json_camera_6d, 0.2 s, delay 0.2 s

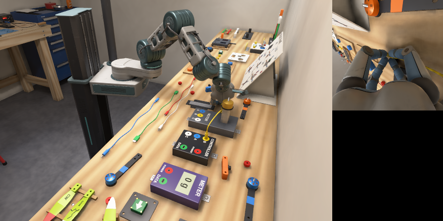R 281 -51 1076, 25 33 91, -87 49 6, 13, tips 0 -16 155, 17 0 157, 0 16 157, -11 0 155. Base. Camera 570, 1 -84 -55
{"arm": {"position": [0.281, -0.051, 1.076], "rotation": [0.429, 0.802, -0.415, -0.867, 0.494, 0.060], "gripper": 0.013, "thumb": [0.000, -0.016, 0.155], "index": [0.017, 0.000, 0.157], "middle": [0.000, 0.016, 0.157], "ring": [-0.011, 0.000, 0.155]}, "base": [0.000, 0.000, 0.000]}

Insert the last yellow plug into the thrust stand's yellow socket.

{"arm": {"position": [0.281, -0.059, 1.070], "rotation": [0.427, 0.804, -0.413, -0.868, 0.492, 0.060], "gripper": 0.000, "thumb": [0.000, -0.015, 0.155], "index": [0.011, 0.000, 0.154], "middle": [0.000, 0.009, 0.154], "ring": [-0.009, 0.000, 0.154]}, "base": [0.000, 0.000, 0.000]}
